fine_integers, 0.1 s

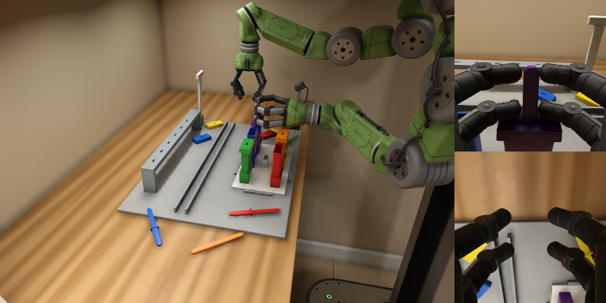R 508 -304 108, 0 0 -100, -100 0 0, 32, tips 18 -24 147, 18 24 146, -18 24 147, -18 -24 147. L 451 -80 150, 100 -1 0, -1 -100 1, 13, tips 19 15 130, 18 -15 130, -18 -15 131, -18 15 131. Base. Camera 297 865 549, 21 -85 -49, -97 -24 0
50788,-30370,10800,-22206,22214,43,3209,1842,-2420,14671,1842,2389,14646,-1842,2447,14663,-1842,-2443,14660,45097,-8034,15044,22111,-14,22145,1327,1890,1453,13044,1842,-1474,13038,-1842,-1540,13051,-1842,1540,13056,0,0,0

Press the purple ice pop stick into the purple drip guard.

50789,-30377,10803,-22209,22218,32,3256,1842,-2408,14677,1842,2421,14654,-1842,2414,14689,-1842,-2394,14686,45097,-8005,15081,22111,-14,22145,709,1890,1261,13045,1842,-967,13040,-1842,-1034,13053,-1842,1034,13058,-4,6,2
